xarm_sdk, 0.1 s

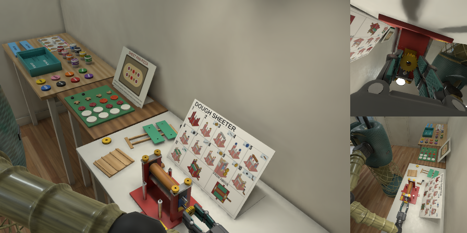R 670 -385 85, -22 97 0, -97 -22 0, 39. Base. Camera 341 -882 913, 36 73 -58, 91 -42 3
arm.set_servo_cartesian([669.7, -384.8, 84.6, 88.0, 89.7, -169.1])
arm.set_gripper_position(293)
base.move(0.0, 0.0, 0.0)

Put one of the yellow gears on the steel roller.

arm.set_servo_cartesian([669.5, -382.7, 85.0, 82.6, 89.7, -174.4])
arm.set_gripper_position(198)
base.move(-0.1, 0.0, 0.0)
